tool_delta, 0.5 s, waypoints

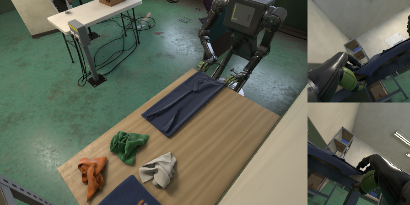R 360 1059 1237, -56 41 -72, -31 -91 -28, 53, tips 16 16 125, 21 77 126, 4 92 125, -12 76 122, -28 90 109. L 510 1058 1079, -75 41 -51, 31 91 27, 53, tips 15 -16 125, 21 -76 126, 4 -91 125, -13 -75 122, -28 -69 109. Base. Camera 1849, -3 76 65, 100 5 0

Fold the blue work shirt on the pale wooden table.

R500506500494500499490t499505500i500488500m500500500r500490500l500500500 L500493500506500501488t500493500i500512500m500500500r500512500l500510500 B500500500
